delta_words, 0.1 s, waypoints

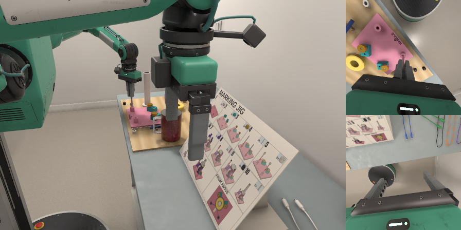R 19 194 341, 0 100 0, 27 0 -96, 110. L -197 462 1154, 0 100 0, -82 0 57, 7. Base. Camera 579, 1 44 90, 100 -2 0

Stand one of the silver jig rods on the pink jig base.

R right 1 L down 9 cw 1 close 7 B500499500
